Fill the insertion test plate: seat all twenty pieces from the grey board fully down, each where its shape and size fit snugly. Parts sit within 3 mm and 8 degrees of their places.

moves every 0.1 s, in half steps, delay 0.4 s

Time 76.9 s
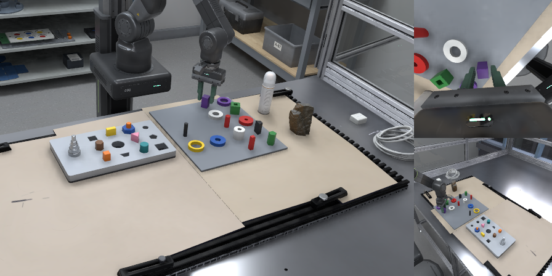C533 R522718648500600500407500537023e488586692

R497488500
R491476495500502500500
R469468474500506500500
R445466454500512500500
R421468433500516500500
R407472421500520500500
R401476416500520500500
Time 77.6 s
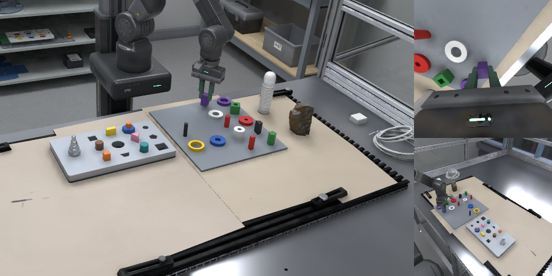C533 R520714645500600500408500539023e485584693

R400478413499520502500
R400480413499522502500
R398484414499522502500
R398486414499520502500
R398486414499520502500
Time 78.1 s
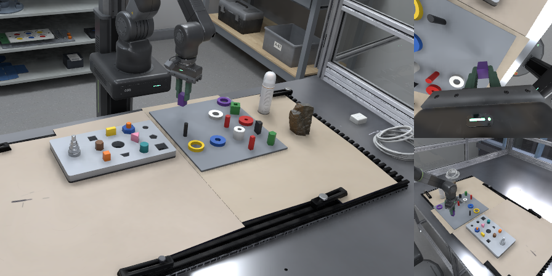C533 R496707625501600500416500554023e473583685

R400490413499522502500
R400492413499522502500
R400496413500522503500
R399498415499520502500
R401506416499520502500
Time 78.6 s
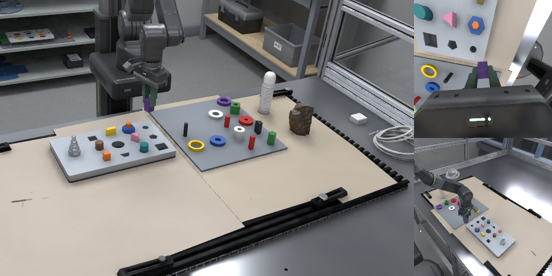C533 R469704601501600500428500570023e463586673

R405510420499520502500
R423522433499518502500
R442528451499512502500
R469530474499506502500
R489524491
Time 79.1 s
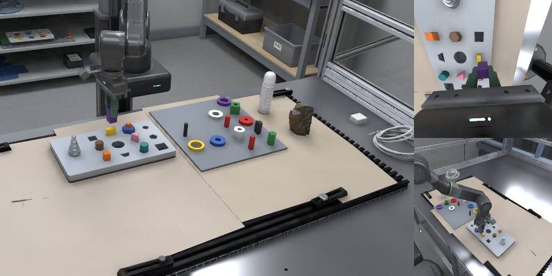C533 R443704579500600501443499582023e452596656

R499512502
R500504503
hold
hold
hold
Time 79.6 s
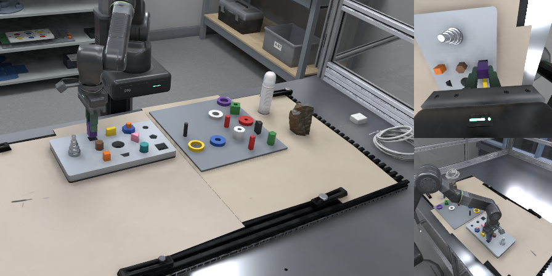C533 R435711571499600500448499585023e449602648

R502498504
R503496505
hold
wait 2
R500506503498502499500
R500510503
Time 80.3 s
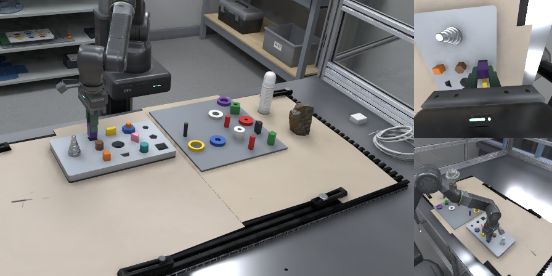C533 R435711572499600500448499585023e449602648

R500510503
R500508503
R500508503
R500506503
R500510503
R500516503
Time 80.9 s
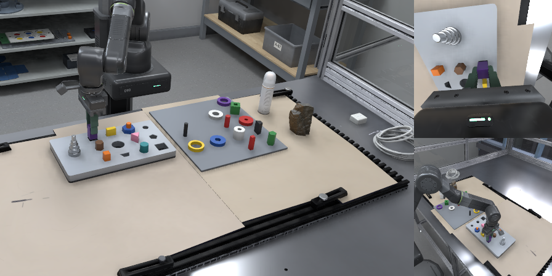C533 R435713572500600500448500586023e449603647

R502518501
R502516501
R500510503
hold
hold
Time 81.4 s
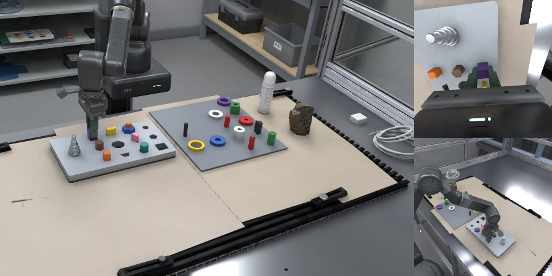C533 R435717572500600500448500586023e449604646

R500500503500500500510
hold
hold
hold
hold
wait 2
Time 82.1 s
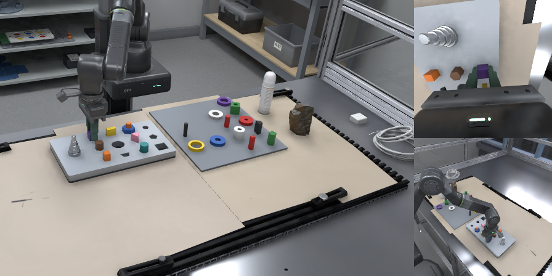C533 R435719572500600500448500586023e449605645

hold
R502482501
R505466504
R514460509
R531464516
R565470529
R597476543
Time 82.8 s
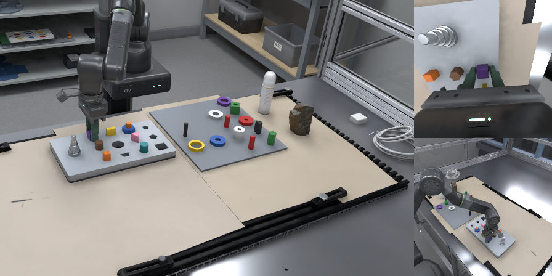C533 R435717572500600500448500586033e449603647

R618480553
R624484555
R627488555
R627492555
R627494555
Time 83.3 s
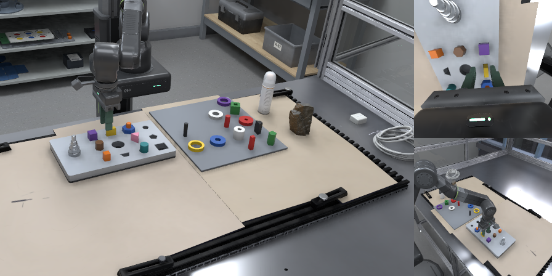C533 R451709578500600500448500586033e458596656

R625494553501500498500
R624496555
R627496555
R627498555
R625502553
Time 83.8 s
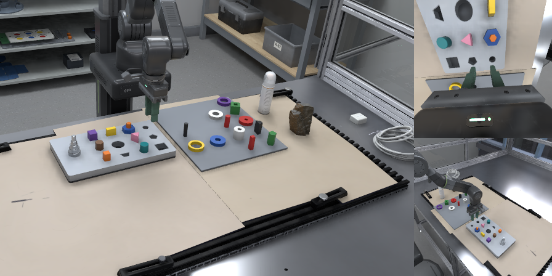C533 R485707592499600500448500586033e473592666

R622506554
R618508553
R603510545
R582512536
R553514524
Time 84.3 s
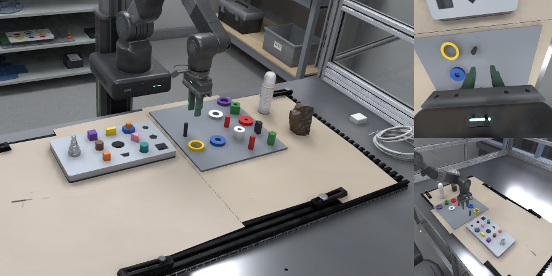C533 R519707607499600500448500586033e488593674

R528514513
R509506505
R502502501
hold
hold
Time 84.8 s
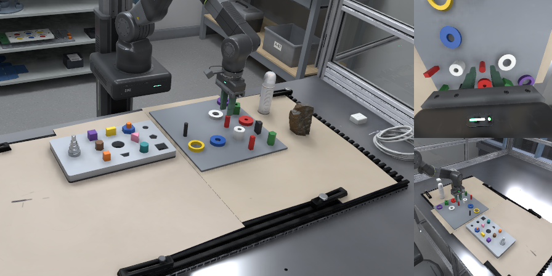C533 R541710616499600500448500586033e498597677

hold
hold
R497498500
R496498499
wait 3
R497512503500502500500
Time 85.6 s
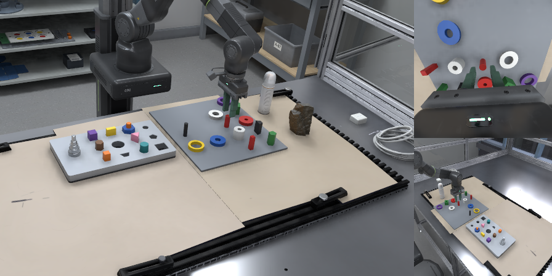C533 R542711616500600500448500586033e498597677

R497526503
R499530502
R500524500500500500467
R497516500
R497508500
R499502502498500499500
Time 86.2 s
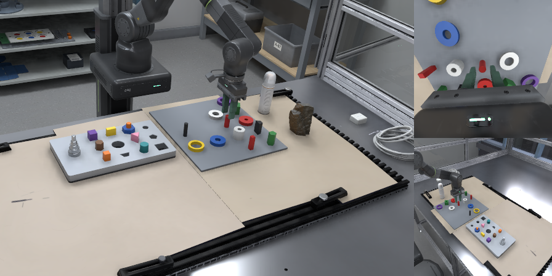C533 R541715616500600500449500586033e499599675

hold
hold
hold
hold
hold
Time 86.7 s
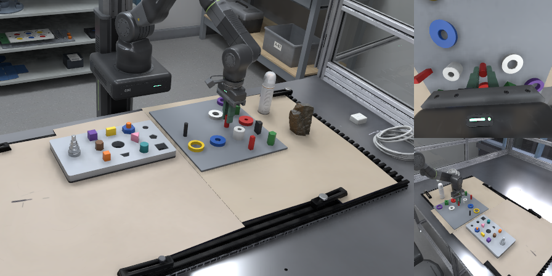C533 R542718616500600500449500586016e500600675

R494486500
R488474498
R462466489
R430466480
R400466470
R383472464
R378478462
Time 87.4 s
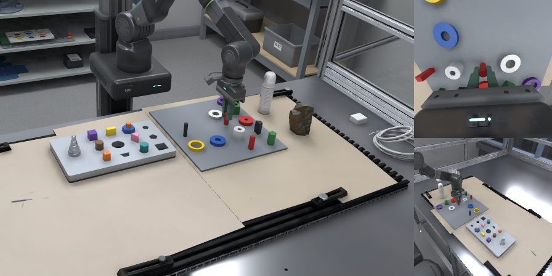C533 R538714615500600500449500586016e497598675

R376484464
R375488462
R375490462500500503500
R379494463
R387500467
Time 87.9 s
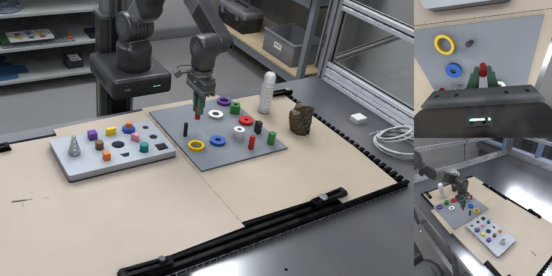C533 R509707606501600500449500586016e481591673

R407508474
R430516480
R461520488
R484518497
R497512503
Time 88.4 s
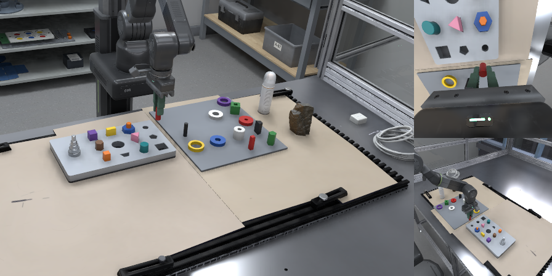C533 R478707597500600500449500586016e468590668

R500504503
hold
hold
hold
hold
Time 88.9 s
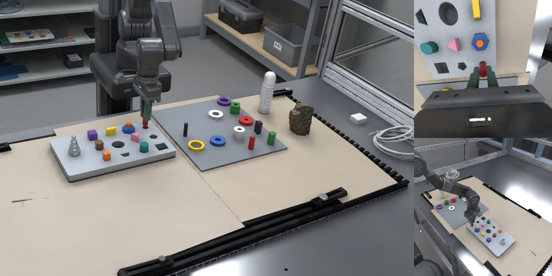C533 R473711595499600500449500586016e466592665

R502498501
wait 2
R500498503
hold
R500500503
R500506503
R500510503
R500510503
R500508503
R500506503
R499506502
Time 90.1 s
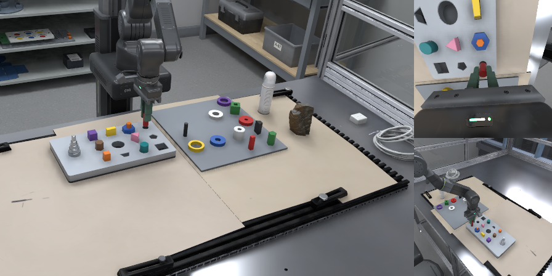C533 R473712595499600500449500586016e467592664

R499512502
R499518502
R500520503
R500516503
R500508503
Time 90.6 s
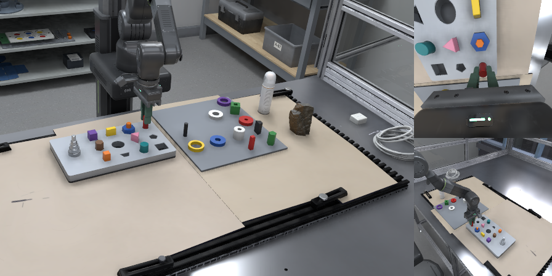C533 R473715595499600500449500586016e467593663

hold
hold
R499500502501500498511
hold
hold
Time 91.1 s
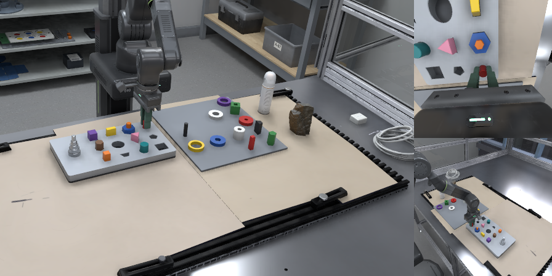C533 R473718595499600500449500586016e468594661

hold
hold
hold
hold
hold
R502484501
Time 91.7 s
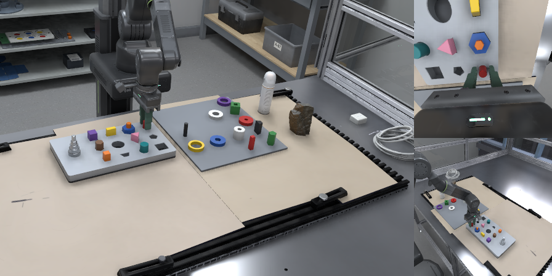C533 R473719595500600501449499586027e468595660

R503470503499500502527
R513462503
R527462505500500500500
R561466505
R594472509
R617478510
R623482510
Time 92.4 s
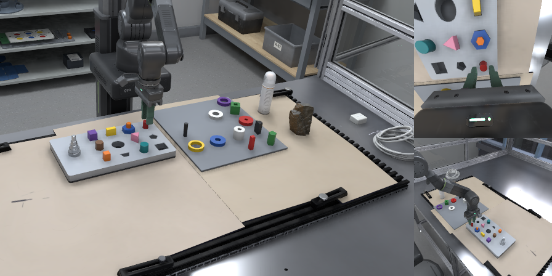C533 R476712595500600500449500586027e468592664

R624486511
R626490512
R627494511
R626496509
R621500508
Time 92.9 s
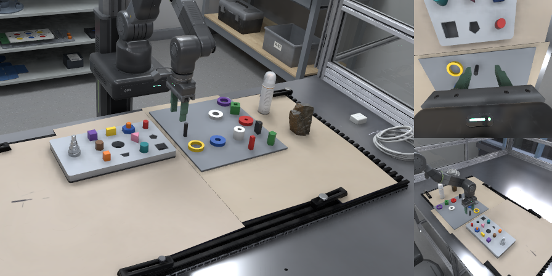C533 R506706597499600500449499586054e481594668

R614504510
R597508509500498497500
R577512508
R549514504
R524514502
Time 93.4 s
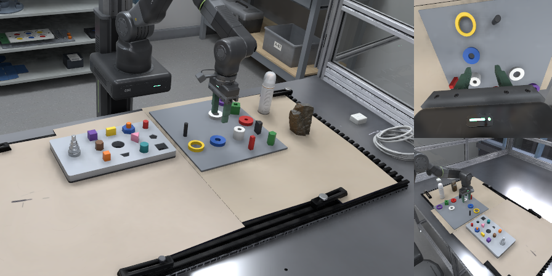C533 R539706599499600500449499586054e497602668

R507508501
hold
hold
hold
hold
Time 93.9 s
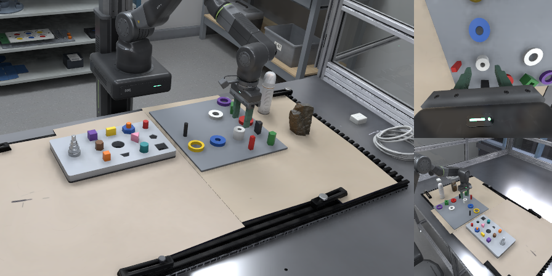C533 R551710600500600500449500586054e504608667

R497498500
hold
R497498500
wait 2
R497516500
R497532500499502502500
R497538500
R499532502500500500460
R499520502498500499460
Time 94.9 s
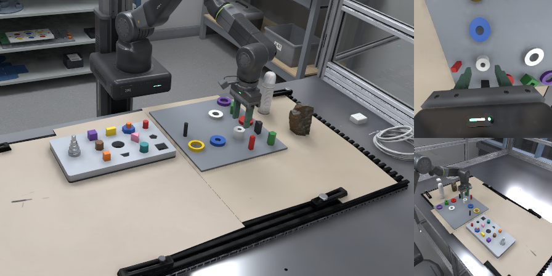C533 R551710600500600500449500586054e504608667

R499508502498500499460
R497500503500500500460
R497500500500500500490
R497500500500500500490
R499500502500500500490
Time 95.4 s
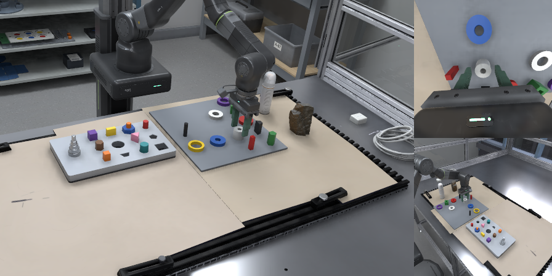C533 R551718600500600500449500586039e506611666

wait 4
R496488499
R488476498
R462464489
R430462478
R401464466
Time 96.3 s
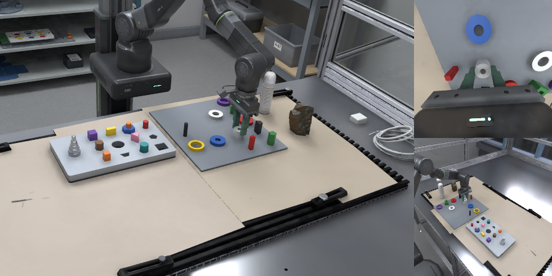C533 R551718600500600500449500586036e506611666

R385468460
R377472456
R374476457
R375480459
R376482458
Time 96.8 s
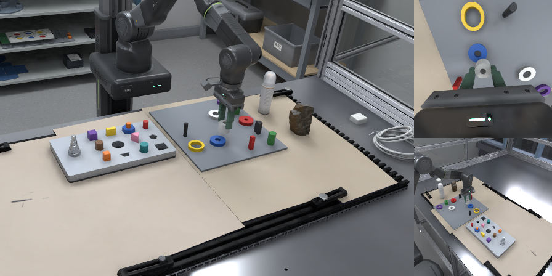C533 R532709593500600500449500586036e494603664

R374484457
R374488457
R376490458
R376494458
R377502459
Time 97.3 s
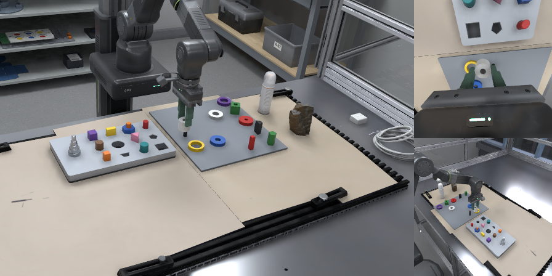C533 R498704582500600500449500586036e478599659

R383510462
R404520468
R428528476
R461530488
R487526497
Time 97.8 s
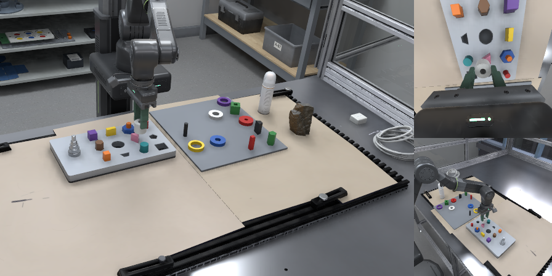C533 R465704570500600500449500586036e463601652

R500514503
hold
hold
hold
hold
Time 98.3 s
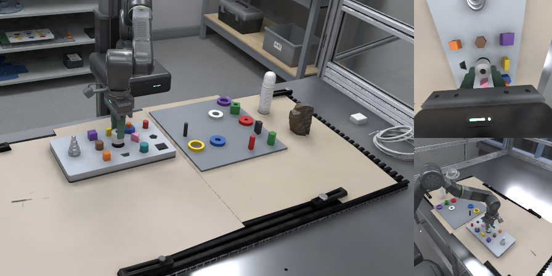C533 R455711566500600500449500586036e459605646

hold
hold
R503498503
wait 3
R499504504
R499508504
R500510503
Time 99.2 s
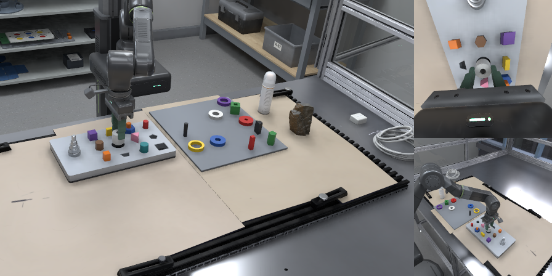C533 R456711567500600500449500586036e459605647

R502508501
R502506501
R500506503
R500512503
R500518503
R500518503
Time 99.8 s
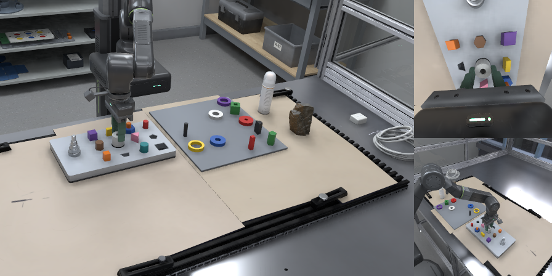C533 R456713567500600500449500586036e459606646

R500516503
hold
hold
hold
R500498503500500500510
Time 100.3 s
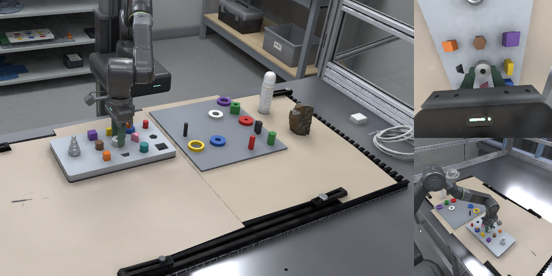C533 R456718567500600500449500586036e460607644

hold
hold
hold
hold
hold
R502486501
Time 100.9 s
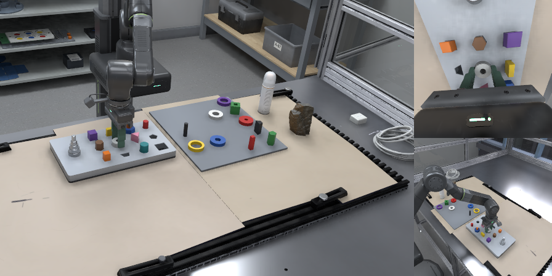C533 R456718567500600500449500586046e460608644

R506472505500500500482
R531462519
R560462535
R586464549
R602470560
R609476563
R612480563
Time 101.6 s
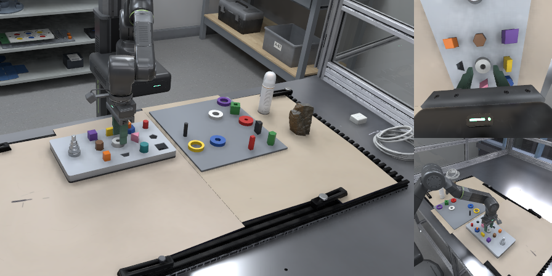C533 R460713569500600500449500586044e462603649

R609488560
R603494558501498498500
R588502551
R569508542
R543514526
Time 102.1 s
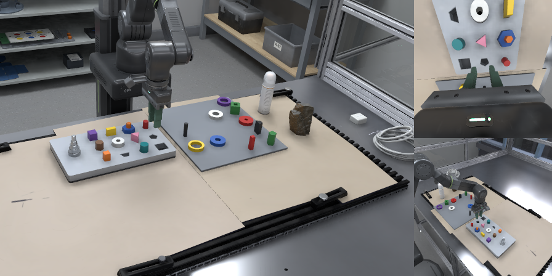C533 R488706584499600500449500586028e474596661

R522514514
hold
R500502503
hold
hold
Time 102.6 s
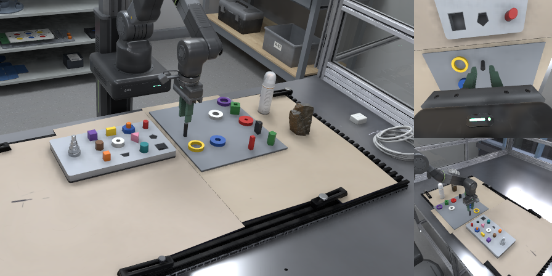C533 R506708595500600500449500586028e482596666

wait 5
R499508502
R497520500
R497524500
R499520502498502499471
R500512503
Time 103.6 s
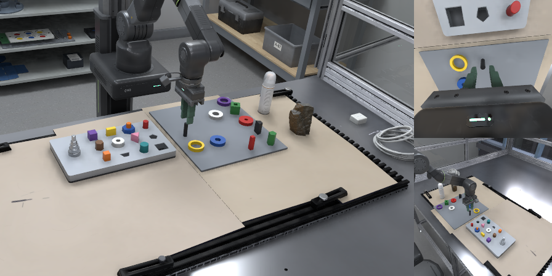C533 R507709595500600500449500586028e482596665

R500506503500500500500
R500502500
hold
hold
hold
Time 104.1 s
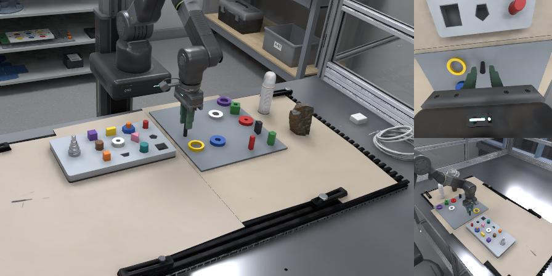C533 R507714595500600500449500586026e483598663

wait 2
R497486500
R490472497
R465460483
R433458467
R408460451
R394464442
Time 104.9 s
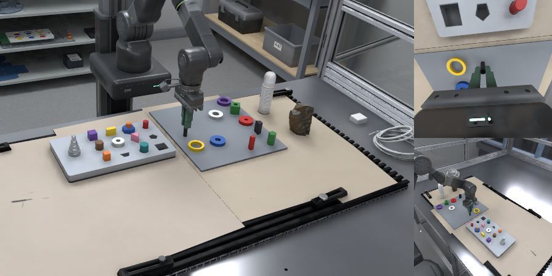C533 R506713594500600500449500586011e482597664

R389472440502500501500
R387476441
R390484441
R396490446
R412502455
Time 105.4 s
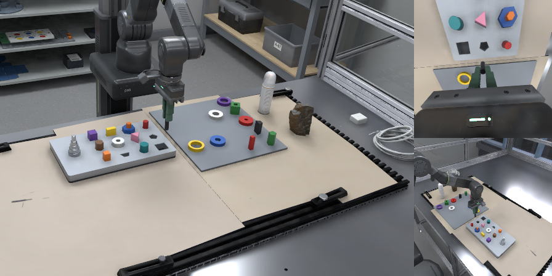C533 R485703583501600500449500586011e470596659

R435508466
R463516482
R487518494
R499512502
hold
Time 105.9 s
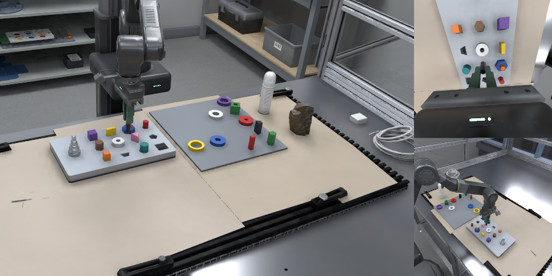C533 R459701569500600501449499586011e459601650

R502498504500502500500
hold
R500498503
hold
R500504503
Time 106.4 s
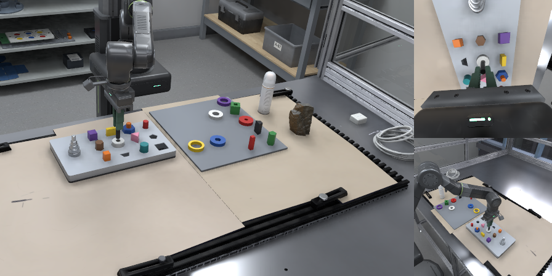C533 R456704567500600501449499586011e459603649

R500510503
R500510503
R500508503
R502506501
R502508501
R500514503
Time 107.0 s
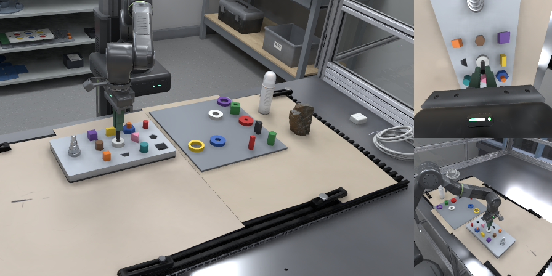C533 R456706567500600501450499586011e459603648

R500524503
R500526503
R500526503
R502520501499500502500
R500516503
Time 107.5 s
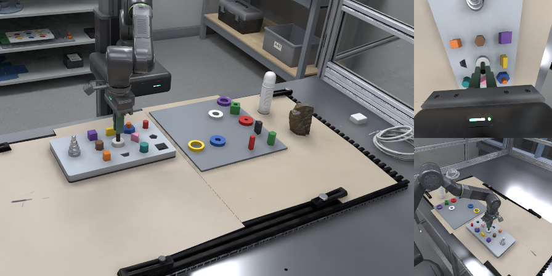C533 R456709567500600501450499586011e459605647

R500508503
hold
hold
R502500501500500500511
hold
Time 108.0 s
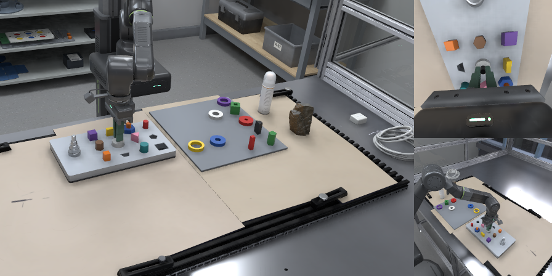C533 R456715567499600501450499586011e459607645

hold
hold
hold
hold
hold
hold
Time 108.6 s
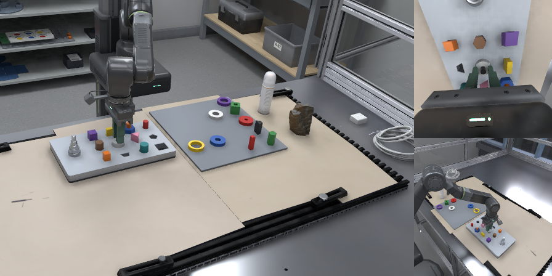C533 R456715567499600501450499586022e460607644

hold
R500496503
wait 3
R500486503
R505474507500498500527
R524468521500492500500
R549472541500484500500
R578478563500476500500
